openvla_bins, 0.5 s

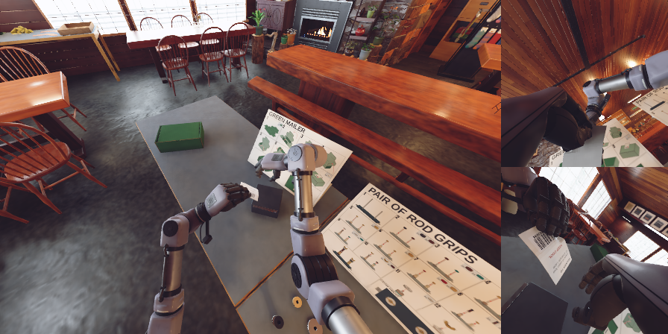R 62 40 685, -15 54 83, -91 -41 10, 32, tips 15 24 124, 23 70 125, 5 70 125, -13 71 122, -33 71 109. L -14 99 581, 85 -12 51, -27 73 63, 0, tips 16 -44 123, 21 -53 125, 5 -51 125, -11 -45 121, -28 -48 109. Base. Head 1 50. Camera 1511, 0 -64 -77

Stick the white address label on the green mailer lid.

125 126 126 129 123 134 84 128 128 128 128 128 128 128 128 128 128 128 128 128 128 128 101 86 161 91 133 72 0 128 128 128 128 128 128 128 128 128 128 128 128 128 128 128 128 128 128 128 128
